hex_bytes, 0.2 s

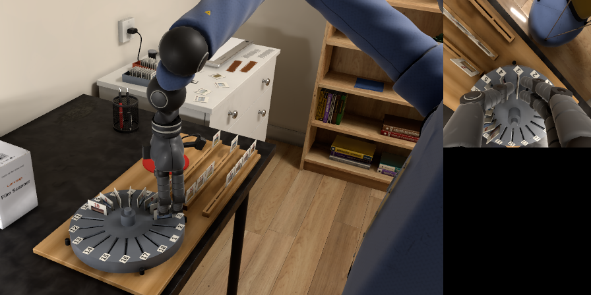R -80 618 819, 1 100 -1, 31 -2 -95, 10, tips 0 -17 176, 15 16 178, -15 16 178. Camera 700, 3 50 87, 100 -7 0

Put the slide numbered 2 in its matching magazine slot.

83D7477578137EB6A1EEA800800800800800800800800800
